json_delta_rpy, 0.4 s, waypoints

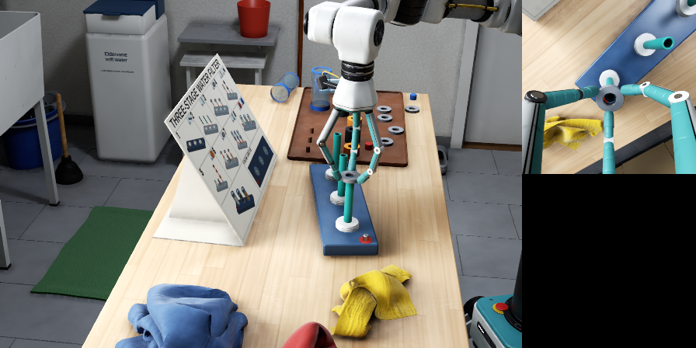R 616 179 971, 1 -1 -100, -99 -11 0, 37, tips 0 -23 199, 22 13 199, -22 13 199. Base. Camera 1021 1438 1642, -16 -88 -46, -98 18 0

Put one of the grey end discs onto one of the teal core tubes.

{"arm": {"position": {"x": 0.2, "y": -0.4, "z": -45.6}, "grip": 0.13, "thumb": {"thumb_x": 0.0, "thumb_y": 6.2, "thumb_z": -1.4}, "index": {"index_x": -8.1, "index_y": -4.5, "index_z": -2.3}, "middle": {"middle_x": 7.2, "middle_y": -4.7, "middle_z": -2.0}}, "base": {"forward": -0.1, "left": -0.1, "turn_left": 0.0}}
